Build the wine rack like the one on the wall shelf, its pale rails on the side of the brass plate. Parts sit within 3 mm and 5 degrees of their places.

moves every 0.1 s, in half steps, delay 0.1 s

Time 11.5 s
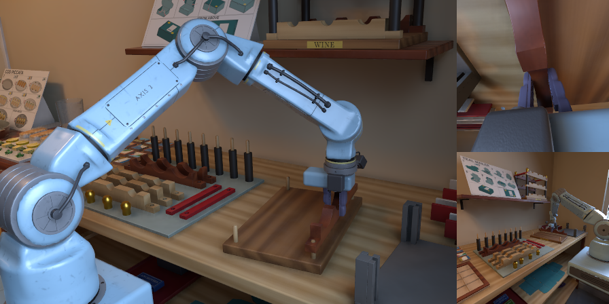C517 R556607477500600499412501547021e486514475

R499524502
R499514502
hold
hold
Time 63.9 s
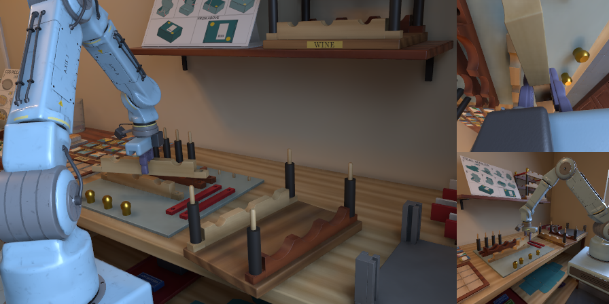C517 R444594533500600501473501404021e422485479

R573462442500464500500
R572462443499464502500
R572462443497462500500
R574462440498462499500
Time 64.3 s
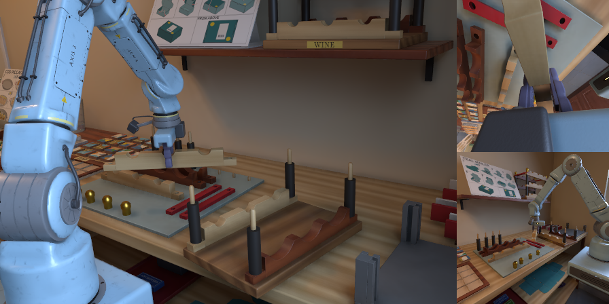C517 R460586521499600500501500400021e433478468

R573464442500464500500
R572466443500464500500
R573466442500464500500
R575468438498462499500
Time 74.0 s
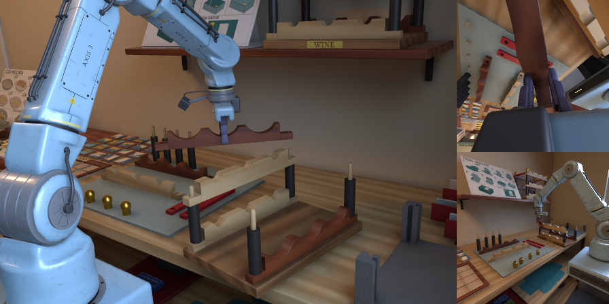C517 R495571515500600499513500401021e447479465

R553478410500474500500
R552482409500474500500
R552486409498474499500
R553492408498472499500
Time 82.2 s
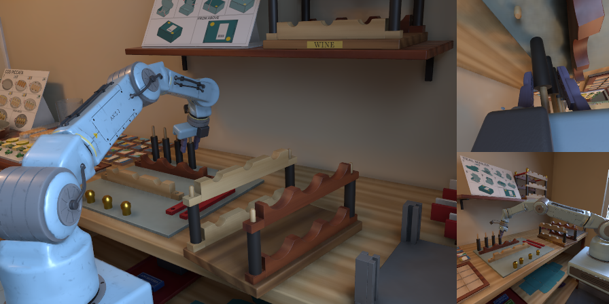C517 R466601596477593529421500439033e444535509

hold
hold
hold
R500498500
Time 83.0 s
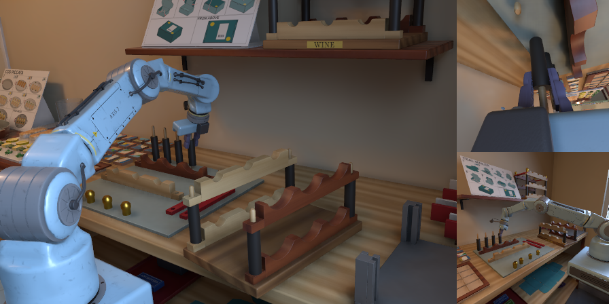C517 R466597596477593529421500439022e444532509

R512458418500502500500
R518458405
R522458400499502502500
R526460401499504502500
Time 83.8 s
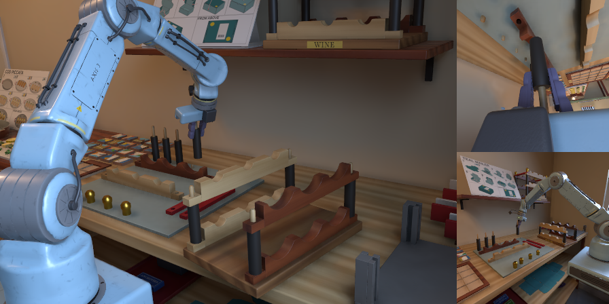C517 R476579558478593531418500442022e442493485

R545462405499504502500
R549462407
R552464409
R557466413498504499500
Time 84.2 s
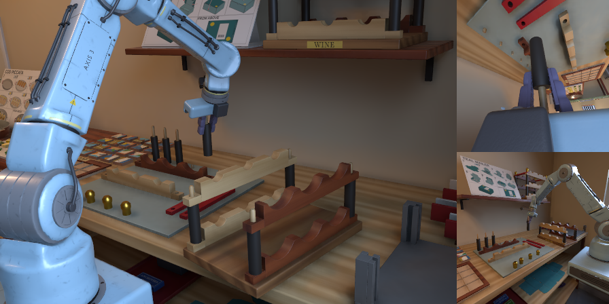C517 R485570537479593531417500444022e445482471

R560466415
R563466417500502500500
R569468419500504500500
R573470424
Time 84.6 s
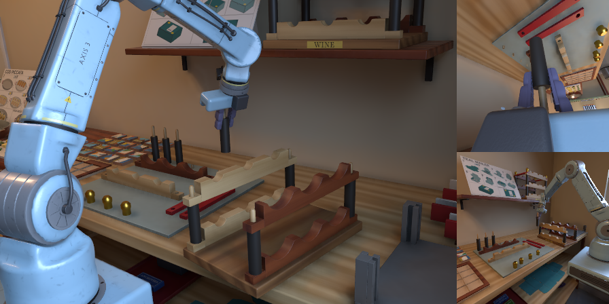C517 R498563518480593531416500446022e449477461

R577472429
R580474432499504502500
R585478438
R591480444500504500500
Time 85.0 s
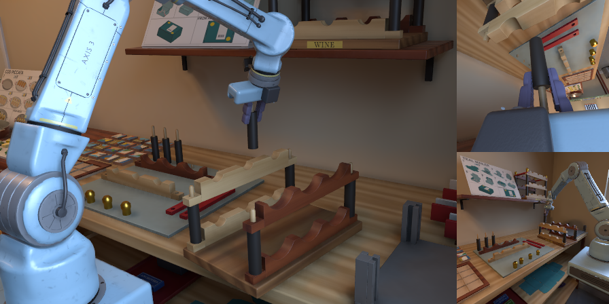C517 R515556502480593532415499448022e457477455

R596486448
R596490455500502500500
R603496462498504499500
R602504470
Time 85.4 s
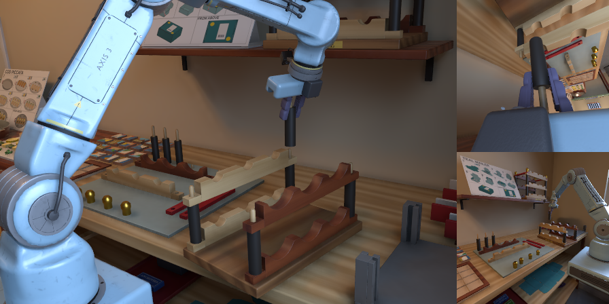C517 R536553490480593532414499449022e470483453

R602516474501504498500
R595526477
R572530482501502498500
R545528488
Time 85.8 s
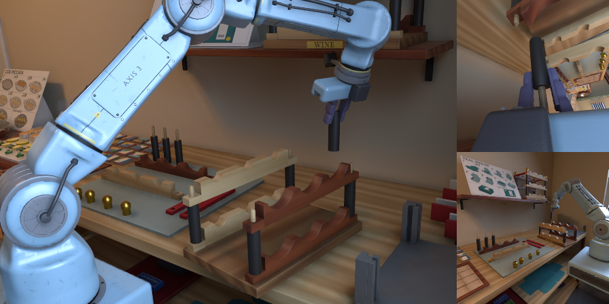C517 R558556484481593532413499451022e488496452

R520516497500502500500
R506506499
hold
hold
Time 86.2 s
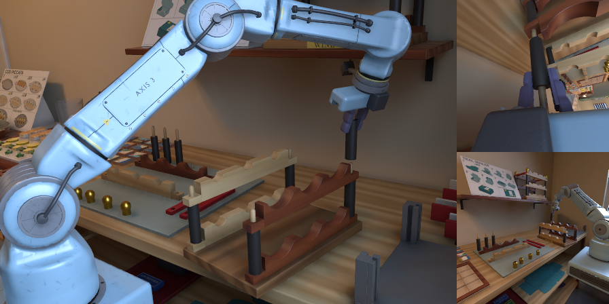C517 R564560483482593532412499452022e494502451

R499504502501500498500
R498510503502500497500
R497514500
R498518499
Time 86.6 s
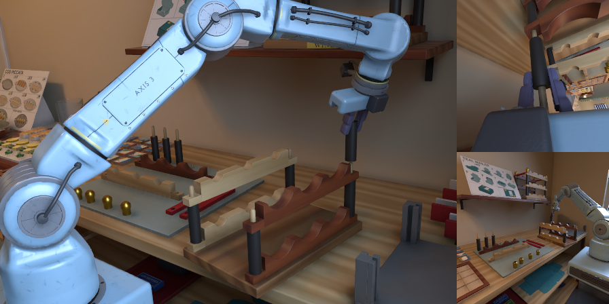C517 R564561483483593533412501452022e493501451

R500520500
R499522502
R499522502
R500518500
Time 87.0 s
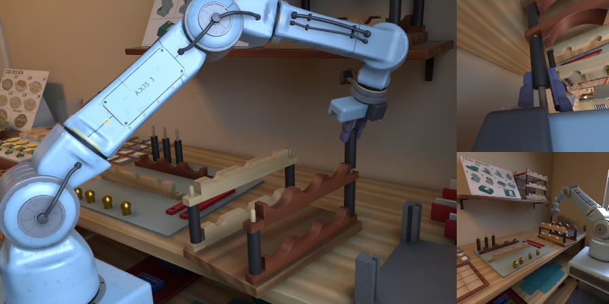C517 R564565483483593534412501452022e493502452

R500512500
hold
hold
R500502500500500500513
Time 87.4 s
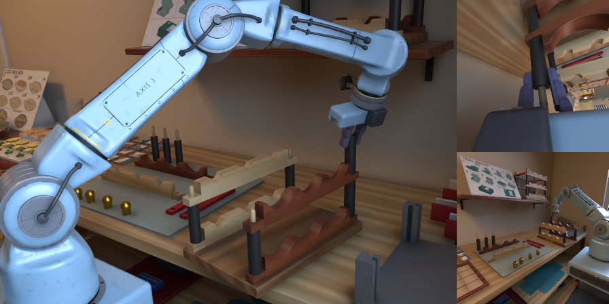C517 R564568483483593533412501452022e494503452

hold
hold
hold
hold
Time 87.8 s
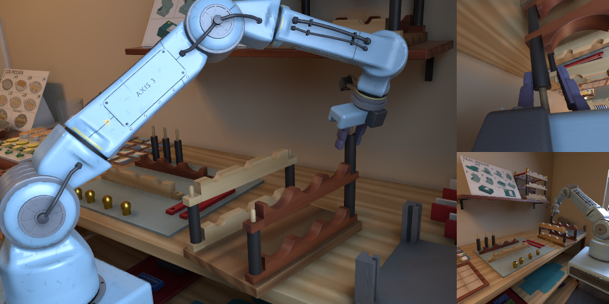C517 R564568483483593533412501452035e494503452

hold
R504490498
R508474496
R505464496
R498462503
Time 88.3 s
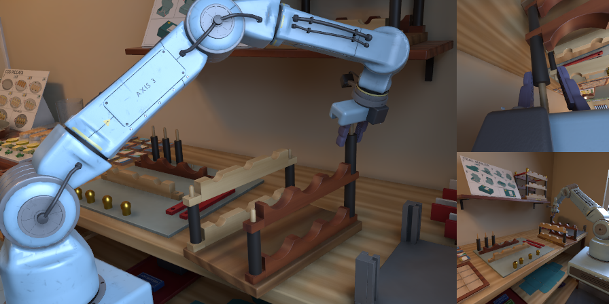C517 R565565483483593533412501452035e494503451

R487470518500502500500
R475482536
R459496554
R446506572
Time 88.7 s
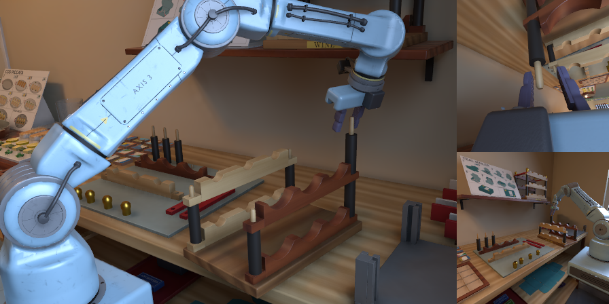C517 R562559486483593534412501453035e491500453

R438516581500502500500e453484550
R435524581
R433528578500502500500
R432532575
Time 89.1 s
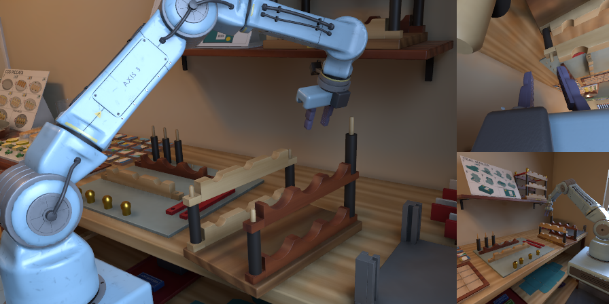C517 R549562503484593534411501454035e481496462

R431532574
R431534574500502500500
R429536572
R429536570499502502500
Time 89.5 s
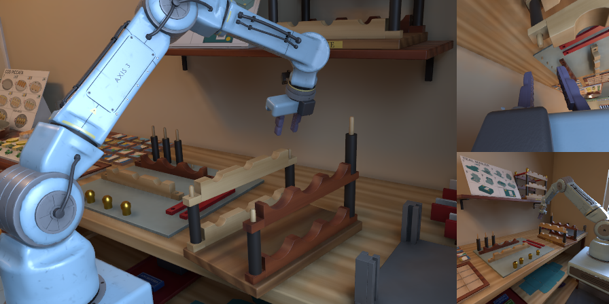C517 R533569520484593534411501455035e471495471

R427534568
R424536569
R423536568502502501500
R425534565
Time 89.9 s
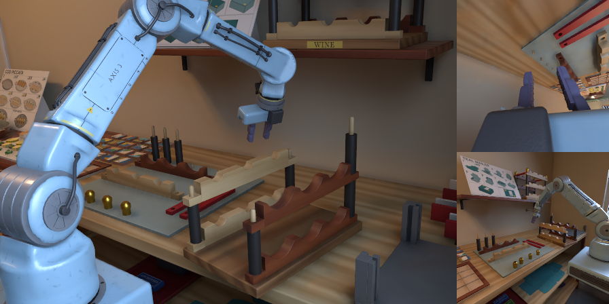C517 R517578535484593533410500456035e462496479

R422532565500502500500
R421532567
R422530565500502500500
R421528567
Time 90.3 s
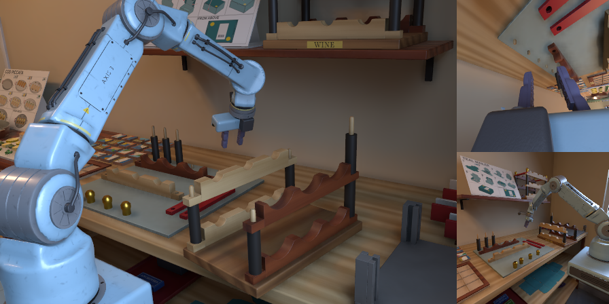C517 R500585550484593534409500458035e452498486

R422524569
R425522572500502500500
R425520575
R430514578502502501500
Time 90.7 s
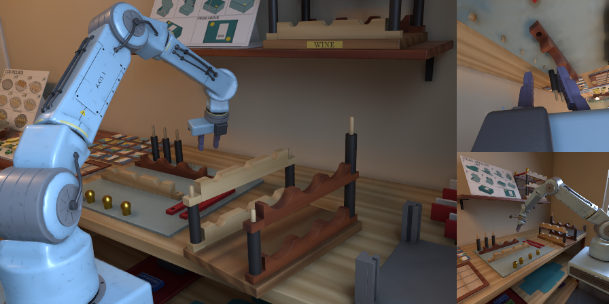C517 R482591565485593534409500459035e442504494

R435510581
R437508585500502500500
R444504590
R453498591
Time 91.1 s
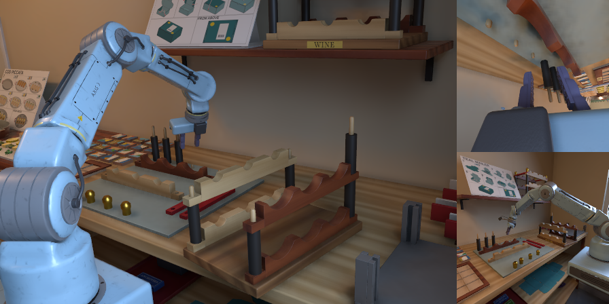C517 R467593583485593534408500460035e434514502

R464496582503502500500
R473498562
R486498537
R497498515500500500500
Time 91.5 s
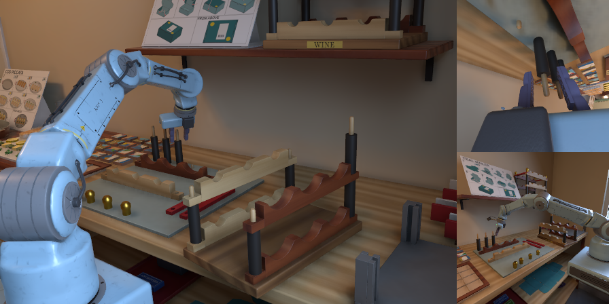C517 R458593600485593535408500461035e433529510

hold
hold
hold
R497518505
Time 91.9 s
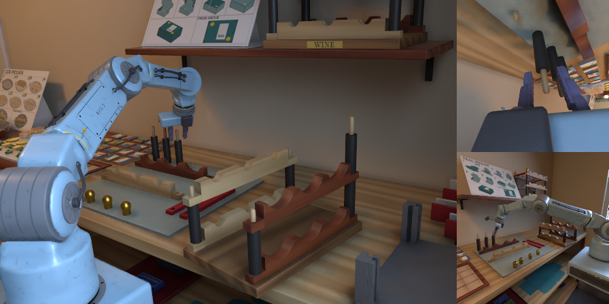C517 R458593602485593534408500461035e434531510

R491534509
R490540510
R491532509499502502500
R495518507
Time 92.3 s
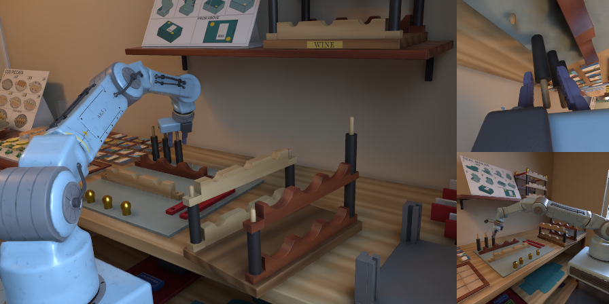C517 R456599604485593534408500461035e434535512

R500506503500500500500
hold
R498500499500500500465
hold
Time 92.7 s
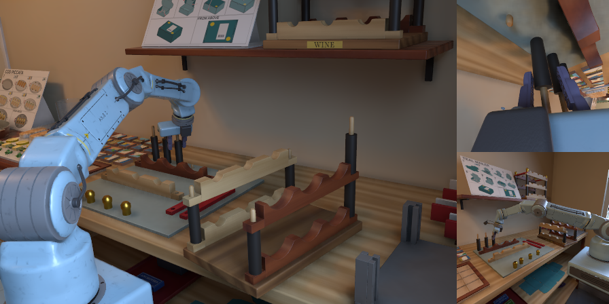C517 R456601604485593534408499462035e434538512

R500500500
hold
hold
hold
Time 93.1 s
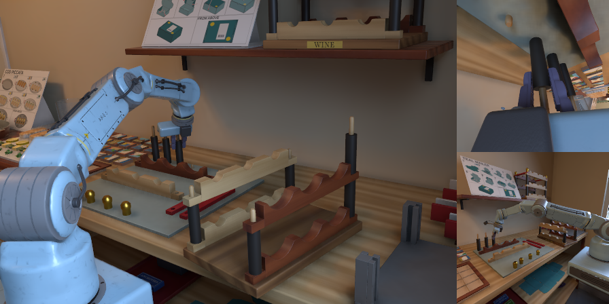C517 R456601604485593534408499462022e434538512

R500496500
R500478500
R502460497
R507454476500496500500
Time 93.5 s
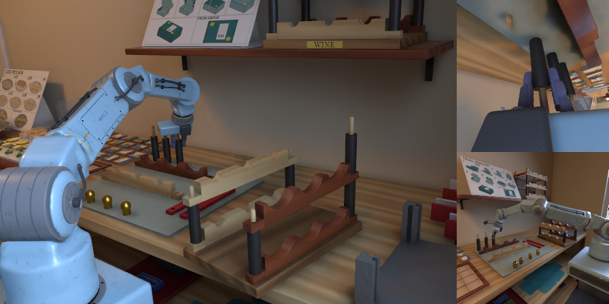C517 R456599604485593534408499462022e434537512

R513458453500494500500
R519462428500494500500e481406465
R524466411500492500500e485400455
R528466405500492500500e497406452
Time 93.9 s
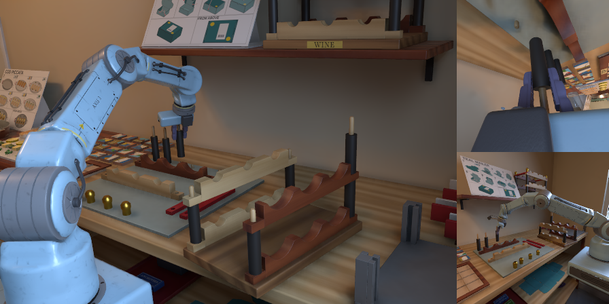C517 R459590595484593534409500459022e431522507

R535462405499492502500
R540458408497490500500
R543454415498490499500
R551452421500492500500
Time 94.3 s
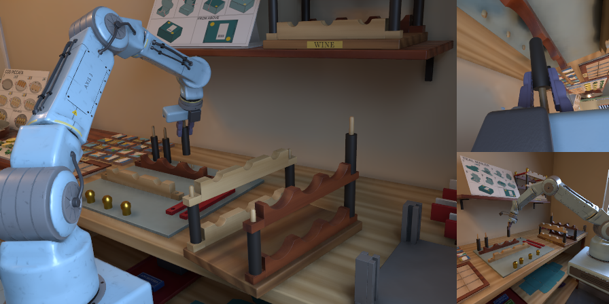C517 R466581574482593533412500452022e433502495

R559450427499492502500
R567452430497492500500
R572454433498492499500
R575460435500492500500
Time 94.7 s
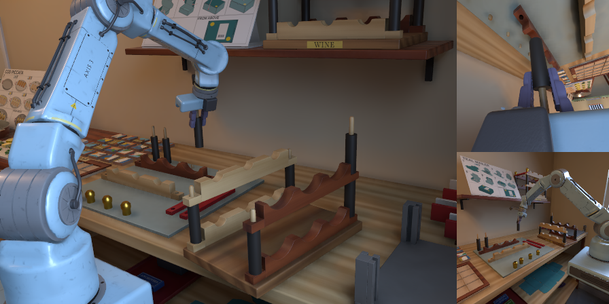C517 R478571558480593532415499447022e439492484

R579466436500492500500
R582472436499492502500
R582478436499492502500
R584484437500492500500
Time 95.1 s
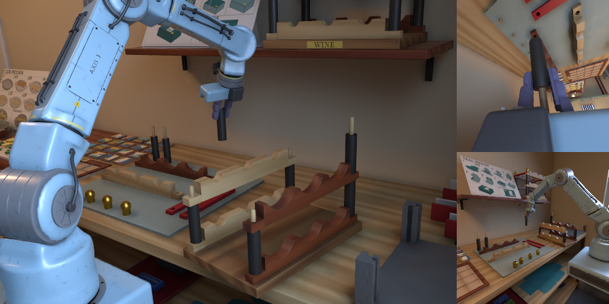C517 R496563543477593530419499442022e449488477

R584488437500492500500
R584492437498492499500
R584496437500492500500
R581498437500492500500
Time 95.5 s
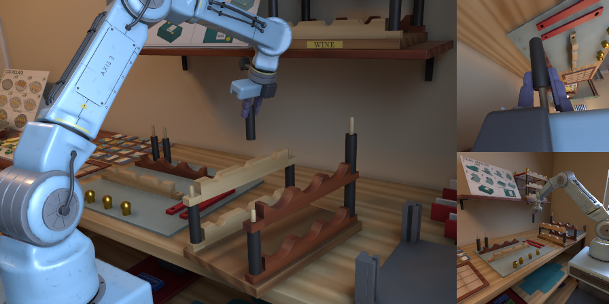C517 R515560529476593528423499436022e461489472

R577500439500492500500
R563502452500494500500
R545502464500496500500
R523500482
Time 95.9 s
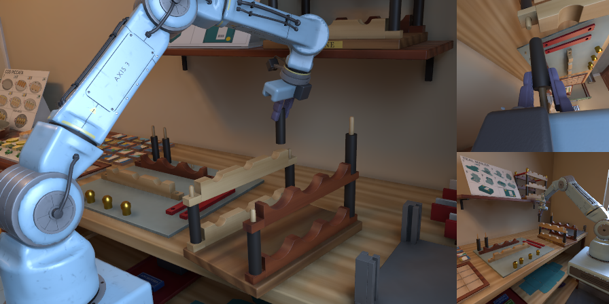C517 R531560516473592527427499432022e473493467

hold
hold
hold
hold
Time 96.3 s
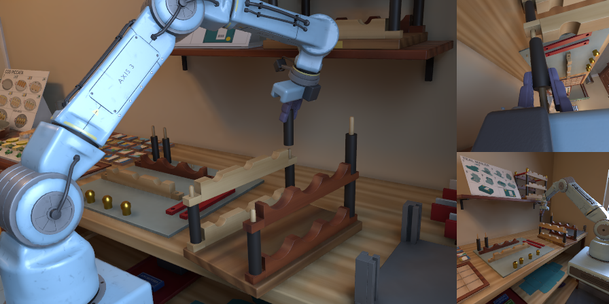C517 R534560514473593527427499431022e476494466

R502508501501500498500
R503516502
R502518501
R500518500
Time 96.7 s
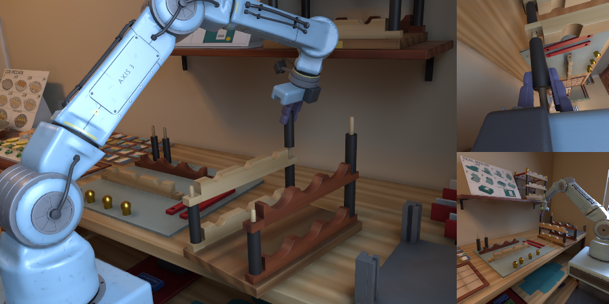C517 R534561514474593527427500431022e476495466

R497520500
R499520502
R500520500
R500520500
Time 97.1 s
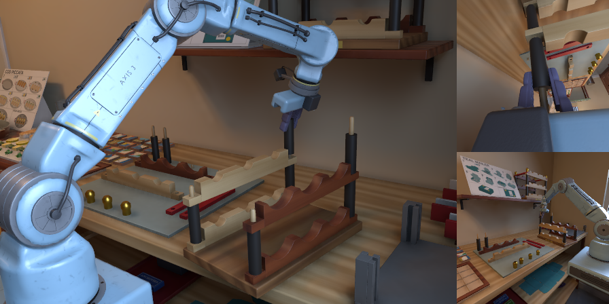C517 R534566515474593528427500431022e476496467

R500512500
hold
hold
R500504500500500500513
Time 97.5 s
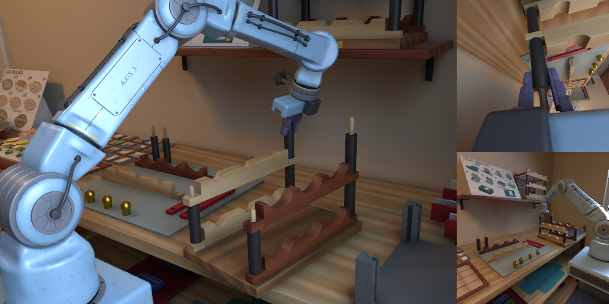C517 R534568514474593528427500432022e477496468

hold
hold
hold
R500490503
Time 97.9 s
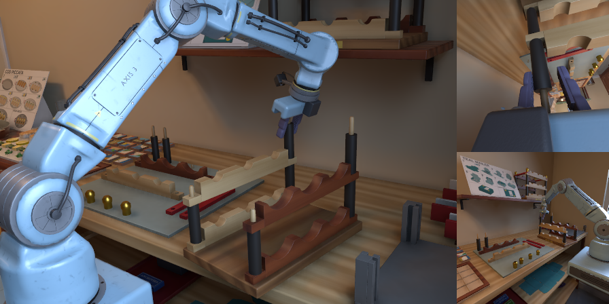C517 R534569514474593528427500432035e477497468

R501476506
R487468518500502500500
R462466539502506501500
R437474558503508502500
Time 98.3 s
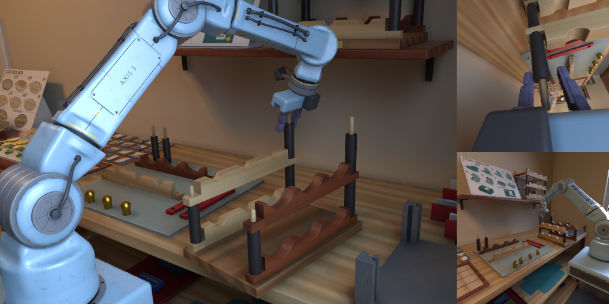C517 R533564516474593528427500432035e476496468

R422490565505508503500e444480524
R415506565505508503500
R412518565505508503500
R415526562505508503500
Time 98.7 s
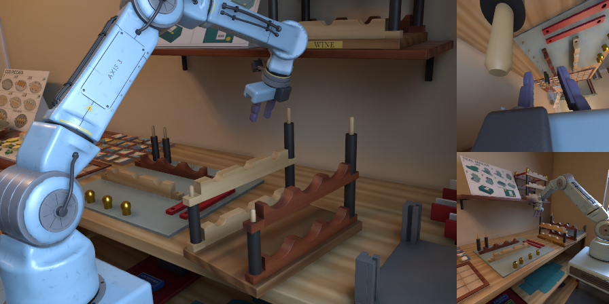C517 R517562530474591532423500437035e464491472

R415532562505508503500
R417536562503508502500
R419540563503508502500
R422542562505508503500
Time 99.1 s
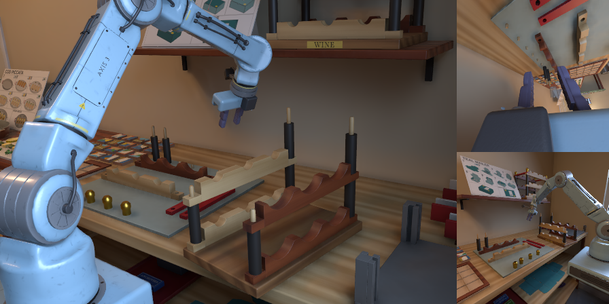C517 R498569544474589537419500442035e453490477

R423544563505508503500
R425544565505506503500
R426544570505506503500
R428542574505508503500
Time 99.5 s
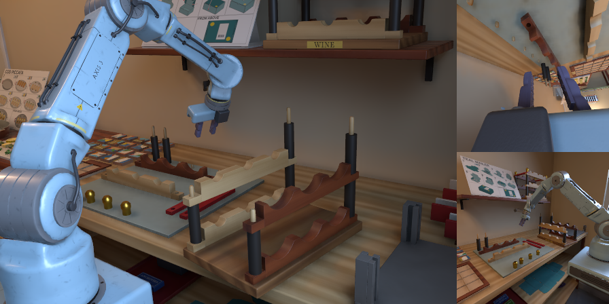C517 R481578558474588541415500447035e445494485

R431540576505508503500
R433538580506508502500
R439532582506508502500
R442528586505508503500
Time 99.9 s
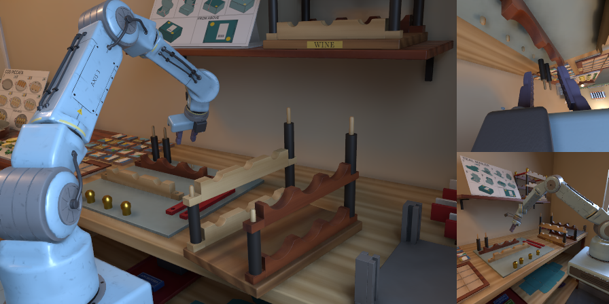C517 R465588574475585545412500452035e438502494

R444526593505508503500
R449520596506508502500
R459512596504508501500
R468506587504508501500
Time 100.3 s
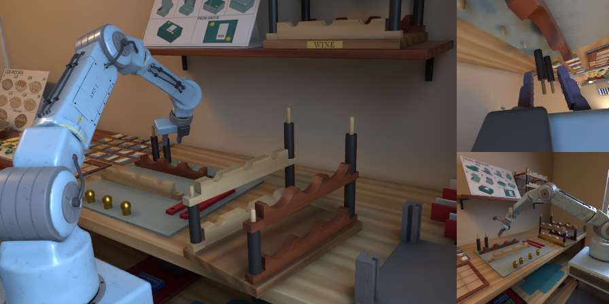C517 R453593594476583550409499458035e431515503

R477502567504506501500
R488496541
hold
R502498504
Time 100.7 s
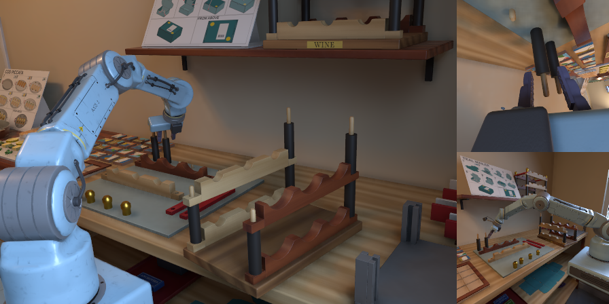C517 R447594609478582552408499462035e429528510

hold
hold
R494516508
R488530516
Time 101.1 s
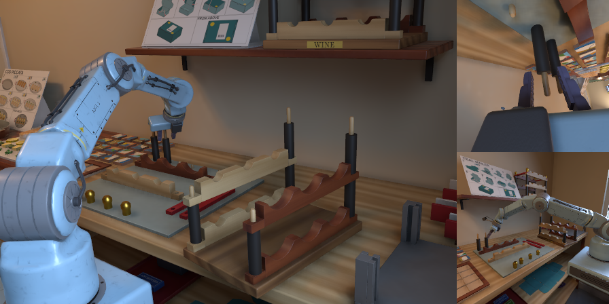C517 R447594610478582553408500462035e429529510

R487534518
R490526515
R493514510
hold
